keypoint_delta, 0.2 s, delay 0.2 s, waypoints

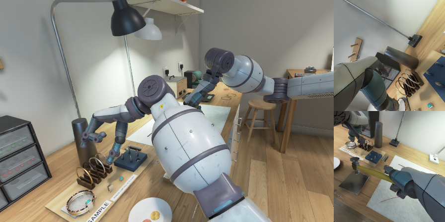R 117 314 621, 18 93 -33, -87 30 38, 0, tips 83 118 98, 32 59 91, 7 57 83. L -226 294 440, -44 82 -36, 86 28 -43, 54, tips 22 -7 153, 22 -109 154, 8 -54 92. Base. Camera 426, -2 38 93, 100 6 0

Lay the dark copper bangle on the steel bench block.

R501499501499499499498499499t500499501i500501496m500501495 L459532524503495486495494490t500501500i500499500m500500500 B500500500
